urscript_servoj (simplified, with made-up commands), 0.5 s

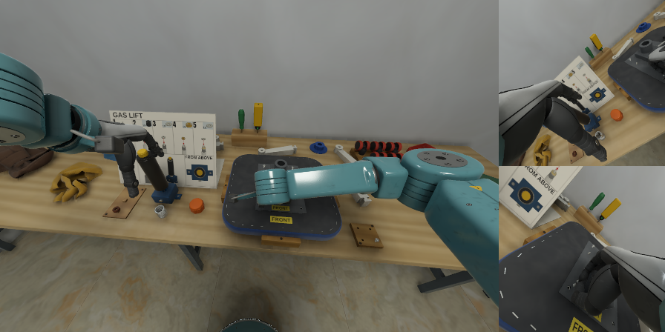R joints 88 20 -99 110 39 -87 100, 486 -37 873, 0 0 -100, 100 -8 0, 0, tips 18 34 107, 19 54 108, 7 44 67. L joints 130 64 -99 139 77 -83 76, 416 225 1081, 0 0 -100, -100 0 0, 96, tips 15 12 123, 21 -106 124, 4 -106 125. Torso joints 277. Base. Camera 162 1 1336, 72 1 -69, 1 -100 0
right: servoj([1.5288, 0.3547, -1.7266, 1.9204, 0.6803, -1.5213, 1.7448])
right: rq_move(255)
right: set_thumb([0.018, 0.034, 0.107])
right: set_index([0.019, 0.054, 0.108])
right: set_middle([0.007, 0.044, 0.067])
left: servoj([2.2657, 1.1236, -1.7305, 2.4276, 1.3501, -1.4406, 1.3235])
left: rq_move(0)
left: set_thumb([0.015, 0.012, 0.123])
left: set_index([0.021, -0.106, 0.124])
left: set_middle([0.004, -0.106, 0.125])
set_torso([0.277])
set_base([0.000, 0.000, 0.0000])

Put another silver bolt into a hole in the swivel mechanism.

right: servoj([1.5038, 0.3478, -1.7409, 1.9050, 0.6513, -1.5088, 1.7529])
right: rq_move(253)
right: set_thumb([0.018, 0.037, 0.105])
right: set_index([0.019, 0.051, 0.107])
set_base([0.000, 0.000, 0.0001])
